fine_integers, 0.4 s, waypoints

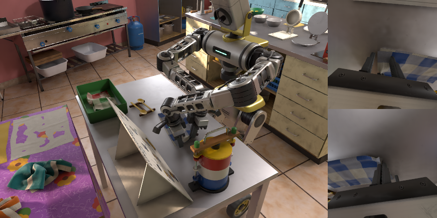R 364 121 28, 17 -10 -98, 25 97 -5, 2. L 435 112 18, -22 0 -98, -25 -97 6, 41. Base. Camera 920 800 757, -43 -71 -56, -84 53 -4
36431,12083,2815,3657,29319,-1107,193,43541,11158,1766,30683,-4009,-3365,4132,0,0,0

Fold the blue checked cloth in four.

36426,12084,2804,3660,29320,-1097,0,43405,10889,1544,30684,-4004,-3357,2861,4,2,0
